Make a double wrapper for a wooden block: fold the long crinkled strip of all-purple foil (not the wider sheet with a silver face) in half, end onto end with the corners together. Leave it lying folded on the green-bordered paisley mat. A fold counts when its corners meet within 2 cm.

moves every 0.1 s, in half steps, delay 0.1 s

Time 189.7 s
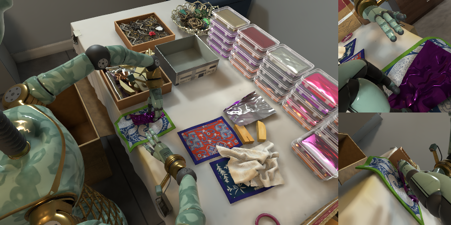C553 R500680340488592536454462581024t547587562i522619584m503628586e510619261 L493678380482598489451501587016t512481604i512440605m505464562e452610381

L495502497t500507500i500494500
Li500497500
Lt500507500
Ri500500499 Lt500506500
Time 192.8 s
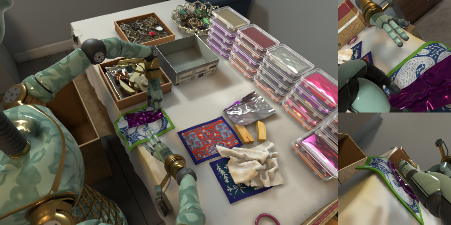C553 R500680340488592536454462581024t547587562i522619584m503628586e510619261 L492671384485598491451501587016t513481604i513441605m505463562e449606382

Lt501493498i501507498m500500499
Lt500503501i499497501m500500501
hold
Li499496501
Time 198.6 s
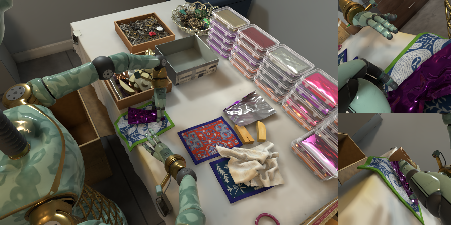C553 R500680340488592536454462581023t547587562i522618585m503628586e510619261 L496678382485599495468500595025t513487604i513437605m505463561e454619380

Lt501482497i501515497
L493500495t500492499i500506499m500500497
Lt499500501i499499501
Li499497502m500500497
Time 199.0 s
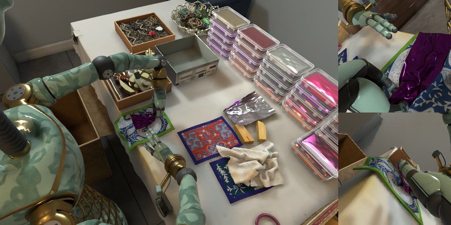C553 R500680340488592536454462581024t547587562i522618585m503628586e510619261 L496678382485599495468500595002t513471602i514450603m506463558e454619380

Lt500502502
Li500498501
Lt500502501
Lm500500501
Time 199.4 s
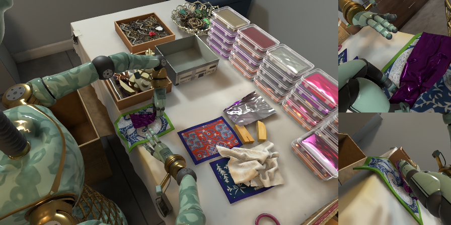C553 R500680340488592536454462581024t547587562i522618585m503628586e510619261 L496678381485599495468500595005t513472604i514447604m506463556e454619380

Lm500500502
Lm500500503
Li499499501
Lt499502501m500500502
Lm500500502
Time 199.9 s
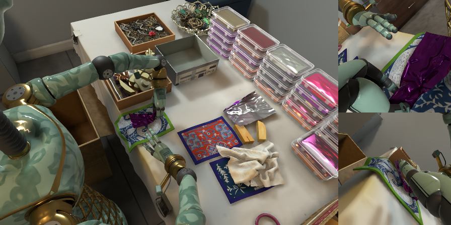C553 R500680340488592536454462581024t547587562i522618584m503628586e510619261 L496678381485599495468500595005t513473603i513446605m506463558e454619380

hold
L493500497t500501500i500501500
Lm500500501
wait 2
L493502497
L491504497
hold
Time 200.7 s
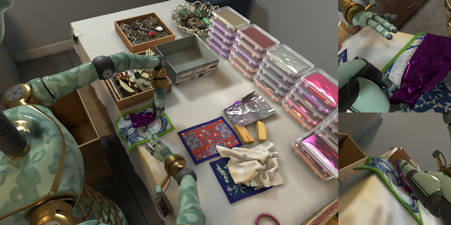C553 R500680339488592536454462581024t547587562i522619584m503628586e510619261 L496678381485599495468500595006t513473604i513447605m506463561e454619380

L493502497
L493500497
Li500499500
hold
Ri500500499 L493498497
hold
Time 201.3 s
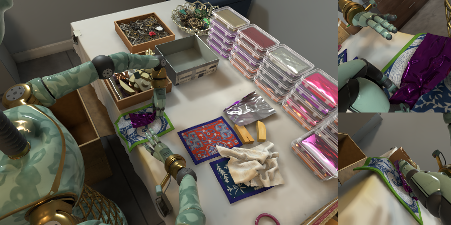C553 R500680340488592536454462581024t547587562i522618584m503628586e510619261 L496678381485599495468500595006t513474604i513447605m506463561e454618380

hold
Ri501503496
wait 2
Ri500503496
L493498495
L491498495
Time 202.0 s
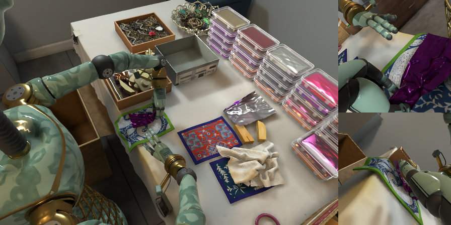C553 R500680340488592536454462581024t547587562i522618585m503628586e510619261 L496678381485599495468500595006t513474604i513446605m506463561e454618380

L491498495
hold
hold
L493500497
L493502497t500503501i500497500m500500501
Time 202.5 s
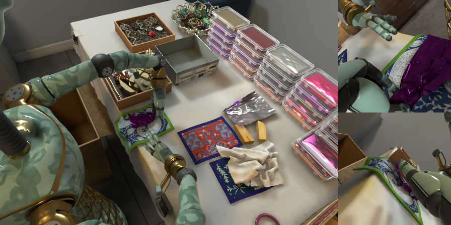C553 R500680340488592536454462581024t547587562i522618584m503628586e510619261 L496678381485599495468500595006t513474604i513446605m506463561e454617380

Lt500510501i500491501
Lt500515500i500486500
Lt500515500i500487500m500500501
Lt500513500
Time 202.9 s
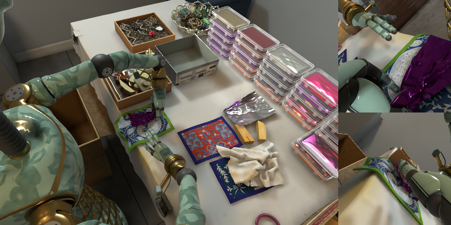C553 R500680340488592536454462581024t547587562i522618584m503628586e510619261 L496678381485599495468500595025t513486604i513434606m506463562e454617380

Lt500509500
Lt500507500
hold
Lt500502499
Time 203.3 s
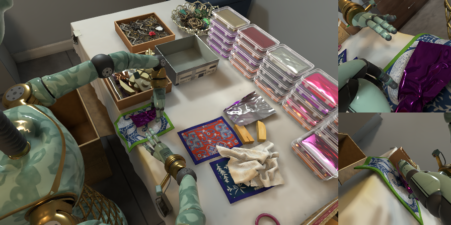C553 R500680340488592536454462581024t547587562i522618584m503628586e510619261 L496678381485599495468500595035t513495605i513431605m506463562e454617380

Lt500501500i500501500
Lt500492500i500507500m500500499
Lt501485500i501513499m500500497
Lt501481498i501516497
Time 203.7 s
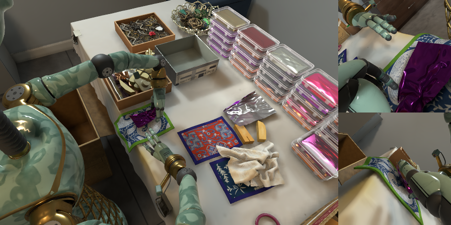C553 R500680340488592536454462581024t547587562i522619584m503628586e510619261 L496678381485599495468500595027t513490604i513437605m506463561e454617380

Lt500486498i501511498m500500497
Ri500500499 Lt499499500i499500500m500500497
Lt499505501i499494502
Lt499505501i499495501m499500500
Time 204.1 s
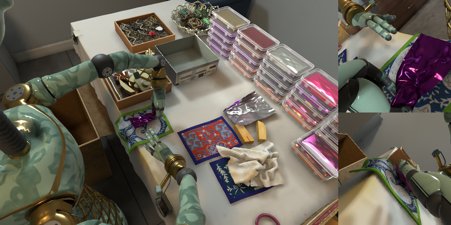C553 R500680340488592536454462581023t547587562i522617585m503628586e510619261 L496678381485599495468500595015t513480604i513443604m506463557e454617380

Ri500503496 Lm500500502
Lm500500503
hold
Lm500500502
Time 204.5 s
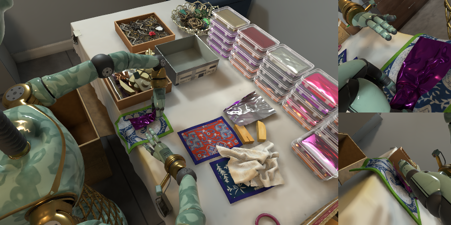C553 R500680340488592536454462581023t547587562i522618585m503628586e510619261 L496678381485599495468500595018t513482604i513441605m505463560e454617380

hold
hold
hold
hold
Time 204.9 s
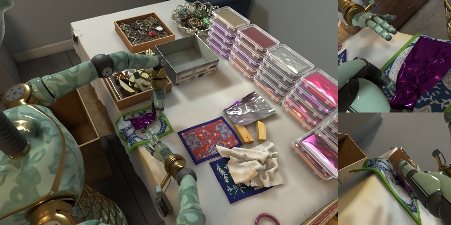C553 R500680340488592536454462581024t547587562i522618585m503628586e510619261 L496678381485599495468500595018t513482604i513441605m505463561e454617380

hold
L493496497
L493492497
L492484499
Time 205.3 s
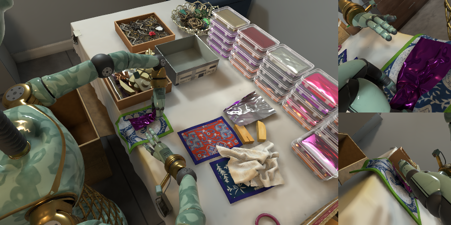C553 R500680340488592536454462581024t547587562i522618585m503628586e510619261 L496677381485599495468500595018t513483604i513441605m505463561e454617380

L492474503502500498500
L495466507501500496500t500508501i500490501m500500501
L500464512503498493500i500489501
L509464521506492487500t500507500
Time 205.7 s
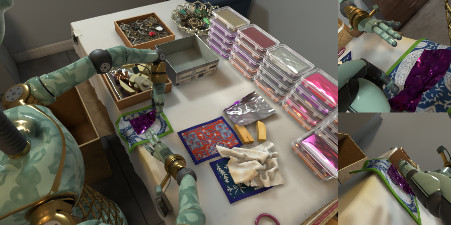C553 R500680340488592536454462581024t547587562i522618584m503628586e510619261 L496671384488599496467500595027t512488605i513433606m505463562e453613380

L521466529508488483500
L530468536509488478500
L532468540510486474500
L532470538512484474500
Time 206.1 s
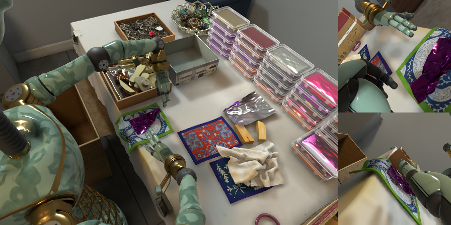C553 R500680340488592536454462581024t547587562i522618584m503628586e510619261 L504663392504600502458500591032t512491604i513430606m505463562e451613382

L529472534513486476500
L517480522508490483500
L506488511504494487500
L500496502503496493500
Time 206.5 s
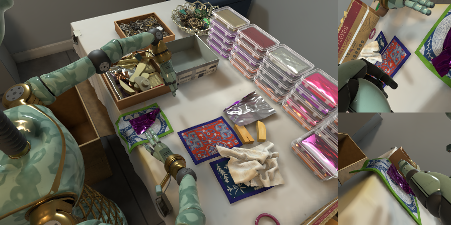C553 R500680340488592536454462581024t547587562i522618584m503628586e510619261 L510659399518598509451501587032t512491604i513430606m505463562e451616384

hold
hold
L491500493
hold
hold
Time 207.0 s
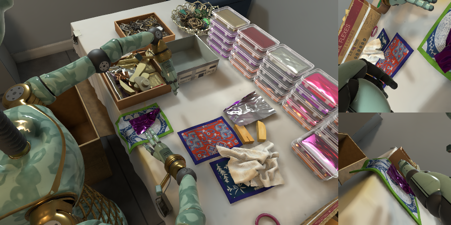C553 R500680340488592536454462581024t547587562i522619584m503628586e510619261 L511658400518598510451500587032t512491604i513430606m505463562e451616383

R495500505500498500500i500500499
R490502516500496500500
R482504529500494500500
R478506540500492500500i501503496
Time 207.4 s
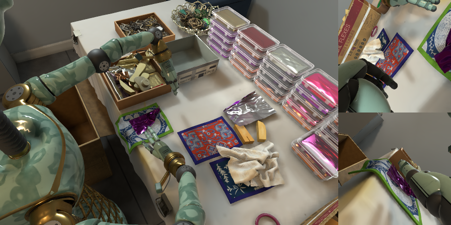C553 R498680343487592536452462579023t547587562i522617586m503628586e510620265 L511658399518598510451500587032t512491604i513430606m505463562e451616383

R475506546500490500500
R475506546500488500500
R476508544500490500500
R478508540502492500500
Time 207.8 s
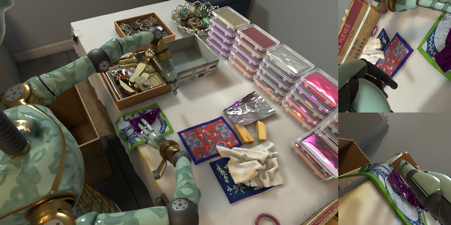C553 R493682354484593534446463575024t547587562i522618585m503628586e509622277 L511658400518598510451500587032t512491604i513430606m505463562e451616383

R479508534502492500500
R480512529500492500500
R485516522500494500500
R490520514
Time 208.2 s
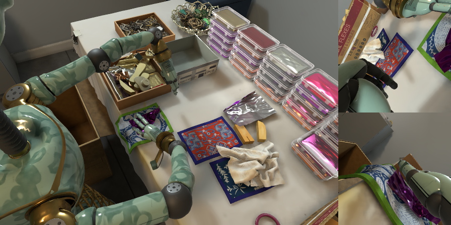C553 R489685361481593533442463572024t547587562i522618585m503628586e507625285 L511658400518598510451500587032t512491604i513430606m505463562e451616383

R495522505502498500500
R496522499
R497520496
R500516498
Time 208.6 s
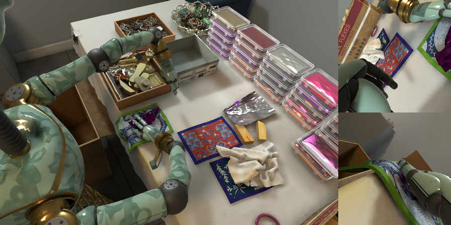C553 R488690362481592533441462571024t547587562i522618584m503628586e506630287 L511658400518598510451500587032t512491604i513430606m505463562e451616383

R498512498
R498508498i500500499
Ri500500499
Ri500500499
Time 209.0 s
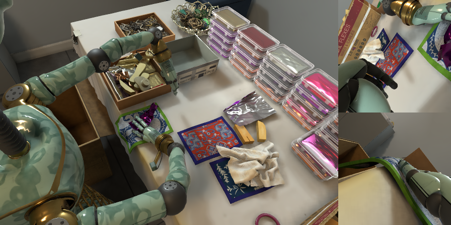C553 R488691362481592534441461571025t547587562i522620582m503629586e506631287 L510658399518598510451500587032t512491604i513430606m505463562e451616383

Ri500500499 L493500493
Ri500500498
Ri500500498
R497502496i500500498m501500500 L488500490498496502500
Ri500500497 L481500483497492505500
Ri500500496 L470500472493486509500
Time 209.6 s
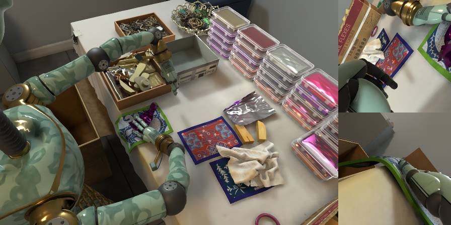C553 R488692362481592534441461571025t547587562i522621581m504629585e506631287 L510659399517598509449501586032t512491604i513430606m505463562e449609383

Ri500500496 L458502464490480514500
L451506459488478516500
Ri500503498m500499502 L453508458487478518500
Ri500499504 L460514464488484516500
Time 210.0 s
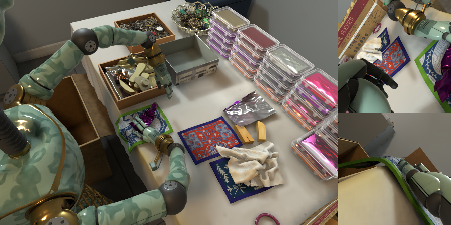C553 R488692362481592534441462571026t547587562i523622577m504630584e506631287 L501659392506600504436501577032t512491604i513430606m505463562e443595382

R500500498m500498502 L469520468490490514500
L476526477493496509500
Ri500499502m500498502 L483528484495498505500
Rm500498502 L488528488496500503500e512516500
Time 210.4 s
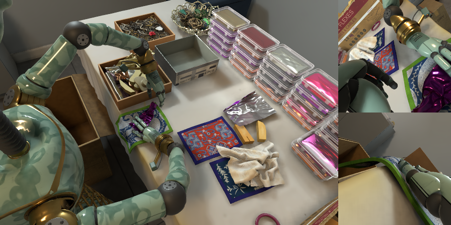C553 R488692362481592534441462571026t547587562i523621580m504630585e506631287 L495664386498600497431500573032t512491604i513430606m505463562e442593382

Ri500499502 L493526491
L497518492
Rm500498503 L497510494
hold
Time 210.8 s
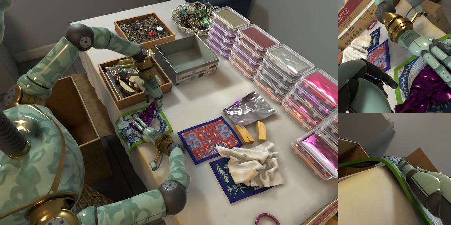C553 R488692362481592534441462571026t547587562i523621580m504629585e506631287 L494669385497600496431501573032t512491604i513430606m505463562e443595382

Ri499498502m499497503
L498500498
hold
Ri500498502
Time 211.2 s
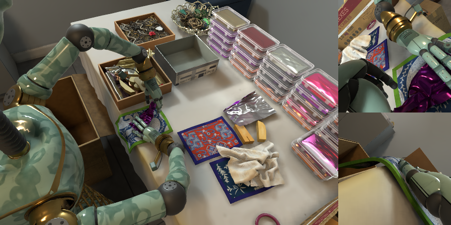C553 R488692362481592534441462571025t547587562i522621581m503629585e506631287 L494669385497600496431501573032t512491604i513430606m505463562e443595382

hold
L502500498
L504500497
hold
Ri500498503
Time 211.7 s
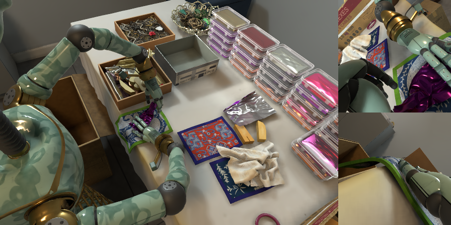C553 R488692362481592534441462571025t547587562i522621581m503629585e506631287 L494669385497600496431501573032t512491604i513430606m505463562e443596382

hold
Rm500497503
Lt500496500i500503500
Ri500498502 Lt500487500i500511500
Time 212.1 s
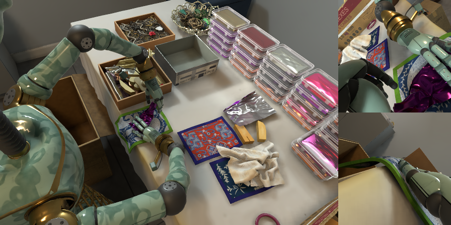C553 R488692362481592534441462571025t547587562i522621581m503629586e506631287 L494669385497600496431501573031t512490604i513431606m505463562e443596382

Li500511500
Lt500489500i500513500
Ri500498502m500498503 Lt500492500i500507500
Lt500497500i500506500
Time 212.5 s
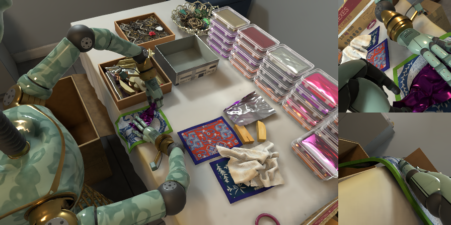C553 R488692362481592534441462571025t547587562i523621581m503629586e506631287 L494669385497600496431501573010t512477605i513445606m505463562e443596382

Lt500497500
Lt500498499i500506499
Lt500498500i500501500
Rm501498503
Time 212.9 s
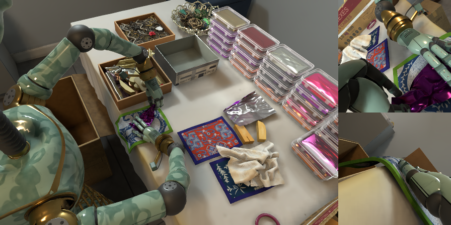C553 R488692362481592534441461571025t547587562i523621581m503629586e506631287 L494669385497600496431501573005t513474604i513450605m505463562e443596382

hold
Ri500497502 Li500499500
Rm500499501
hold
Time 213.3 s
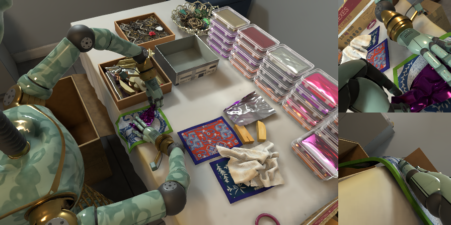C553 R488691362481592534441461571025t547587562i523620581m504629586e506631287 L494669385497600496431501573005t513474605i513448606m505463562e443596382

Ri499497503
Ri499497504m500499500 Lt500498500i500502500
Lt500496499i500504499
Ri500498503m500500499 Lt500499500i500502500
Ri500499502m500499499 L497498496t500499500
Rm500499499 L495496495502498500500
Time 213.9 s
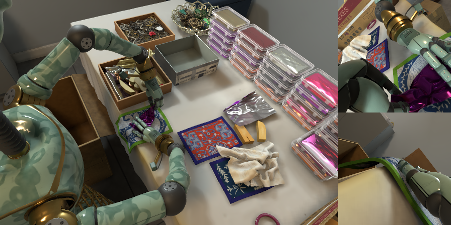C553 R488691362481592534441461571025t547587562i522620582m504629586e506631287 L494669385497600496431501573002t513472604i513450606m505463562e443595382

Rm500499499 L491492491504498497500
Rm500499498 L486490486505498493500
Rm500500497 L483488482507498493500
Rm500501495 L483488480507498493500
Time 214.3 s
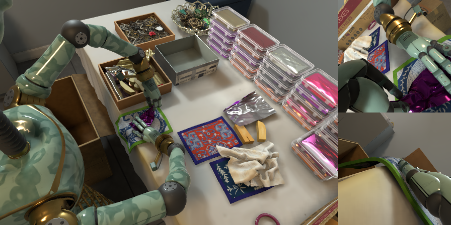C553 R488692362481592534441461571025t547587562i522621581m504628585e506632287 L492667382501600500430500571002t513471604i513450606m505463562e440590381

Ri500498502m500500498 L483492480507498493500
Rm500500501 L481494479507498493500
Rm500500502 L481496479507498493500
Rm500499503 L483498478507498493500
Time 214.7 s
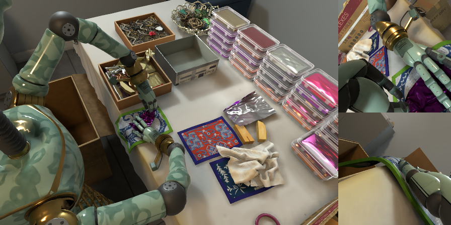C553 R488692362481592534441462571025t547587562i522621581m504629584e506631287 L489666378506600506429501570002t513471604i513450606m505463562e434585380

Rm500498503 L483502478507498493500
Ri500497503m500499502 L481504481509498493500
Rm500500501 L481504481509498493500
L483506480507498493500
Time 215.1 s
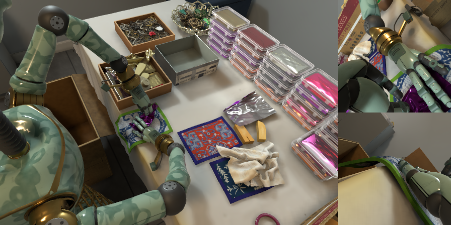C553 R488692362481592534441462571025t547587562i522621581m504629585e506631287 L485666374512599512428500569002t513471604i513450606m505463562e428583382

L485508480505498493500
L485508484505498495500
Ri501497503 L488506488505498495500
L493504491
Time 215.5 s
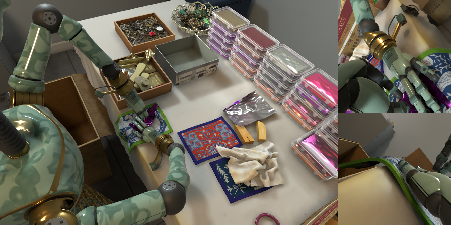C553 R488692362481592534441462571025t547587562i522620581m504629585e506631287 L482668371516597517426501568002t513471604i513450606m505463562e423585386

L497502494502500500500
hold
L497500496
Rm500499501
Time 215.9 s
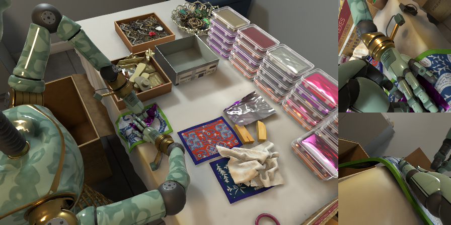C553 R488692362481592534441462571025t547587562i523620581m504629585e506631287 L482668371516597517426500568002t513471604i513450606m505463562e423585387

hold
L502494500
L507486503
L512472510498500502500
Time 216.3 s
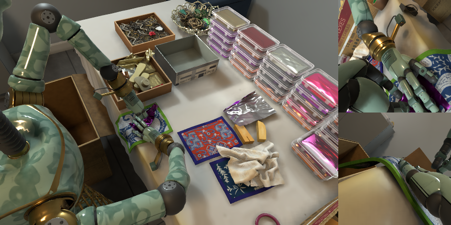C553 R488692362481592534441462571025t547587562i523620581m504629585e506631287 L483667371516597517427500568002t513471604i513450606m505463562e423584385

L517460520496502503500t500499500i500501500
R499498496 L528460528495502505500e534480458
R500492498 L538468537493502507500t500499500i500503500e548498469
R502484502500498498500i500498503 L545480546493502507500t500495500i501506500e555520488
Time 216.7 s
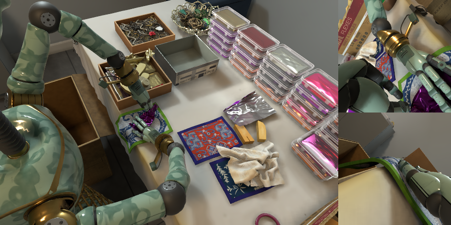C553 R488691362481592534441462571024t547587562i523619583m504628586e506631287 L489659378513598513427500569000t513470604i513451606m505463562e430580377

R505476503500494498500 L550490551493502507500i501506499e559540503
R511480508500492500500i500502499 L550500551493502507500t500495500i501505499e559554513
R518488511500492500500i500502498 L544510548493502505500t500499499e555564518
R514500510500494500500i500502498 L537518543494500503500t500495498i501507498m500500499e547570519
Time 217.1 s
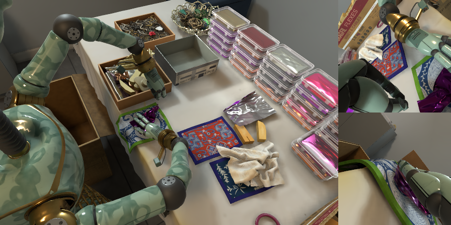C553 R491687364480592532437462568024t547587562i523620583m504628586e505629290 L500659389507600506429500570000t513466605i514456606m505463562e441590379

R507512507 L534522537498500502500t500495498m500500497
R502518502i500501499 L525518529t501496499i501505498
R500518498i500501498 L515512518500500500500t501496499m500500497
R497514494 L507506507t501495499m500500498
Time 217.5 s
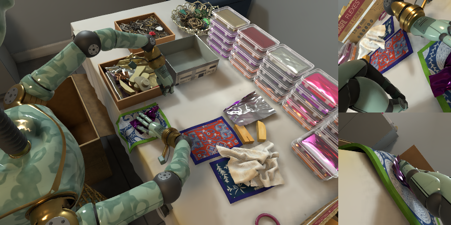C553 R493691366479592532436462567025t547587562i523621581m504628586e503633293 L506663397505600504429500570000t513467605i515459605m506463559e447602382

R497508494 Lt500496499i500501500m500500499
R497504496 Li500499500m500500501
Lm500500502
Ri500501498 Lt500494498i500503499
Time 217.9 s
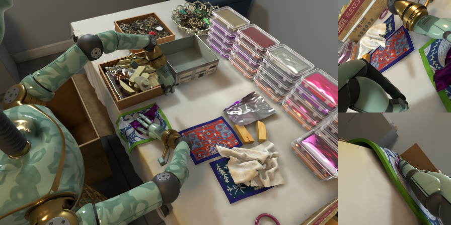C553 R493692366479592532437462567025t547587562i523621581m504629585e502634293 L506663397505600505429500570000t512467605i515459605m506463559e448603382

Lt500495499i500501500
Ri500501497
Ri500501497m500500501 Lt501494498i501503499m500500499
Ri500501497
Ri500501497 L493500495m500500498
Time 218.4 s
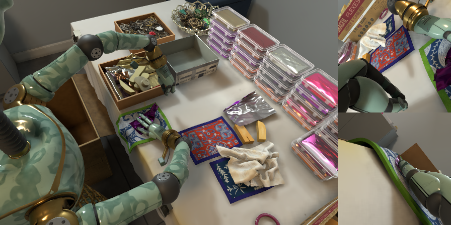C553 R493692366479592532437462567026t547587562i522622580m504630585e502634293 L506663397505600505429500570000t512466604i515457606m506463559e448603382

Ri500500497m501500500
Ri500501496m500500499
Ri500500498 Lt500496499
Ri500498502m500498501
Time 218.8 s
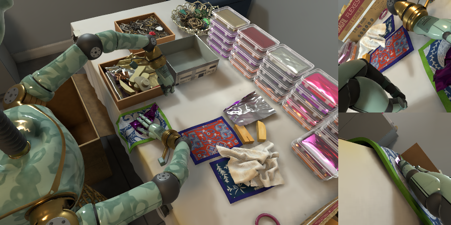C553 R493692366479592532437462567026t547587562i522622578m504630584e502634293 L506663397505600505429500570000t512465604i515457606m506463558e447602382

Ri500497504m500498502
Ri500498504m500498503 L495498493t500498499i500502499
Rm500498503 L490496485498500502500t500506500i499494501m500500501
Ri500498503 L482496476496500503500t500516500i498483501m500500504
